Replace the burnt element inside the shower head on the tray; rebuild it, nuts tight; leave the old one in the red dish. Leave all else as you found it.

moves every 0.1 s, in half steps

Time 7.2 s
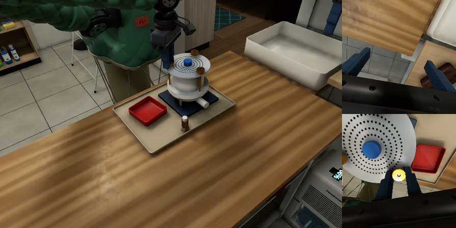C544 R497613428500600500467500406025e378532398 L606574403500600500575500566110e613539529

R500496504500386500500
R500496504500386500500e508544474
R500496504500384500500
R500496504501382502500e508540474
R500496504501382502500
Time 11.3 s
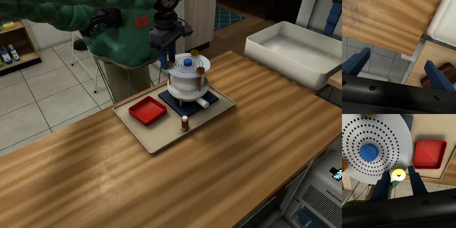C544 R497613428500600500437500422037e377531399 L606574403500600500575500566110e613539529

R500498504500614500500e514462520
R500496504500614500500
R499496503498614501500e517458525
R499496503498608501500
R499498503500570500500
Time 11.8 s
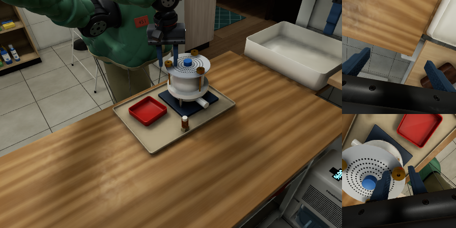C544 R497613429500600500401500513037e379519407 L606575403500600500575500566110e613539529

hold
hold
R501496502
hold
hold
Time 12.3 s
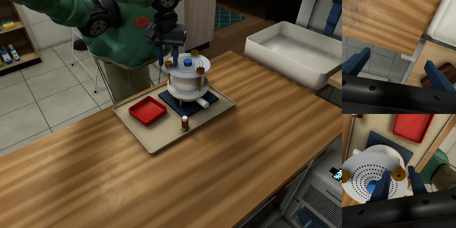C544 R497613428500600501403500524037e379517408 L606575403500600500575500566110e613539529

R500496504498500501477
hold
hold
R499498503
hold
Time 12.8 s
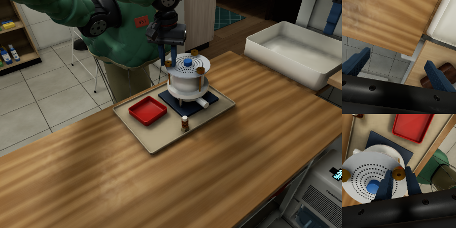C544 R497613429500600500403500524025e379517409 L606575403500600500575500566110e613539529

hold
R499498503500474500500e506522480
R499498503500430500500
R499498503502398499500e501552460
R499498503502386499500
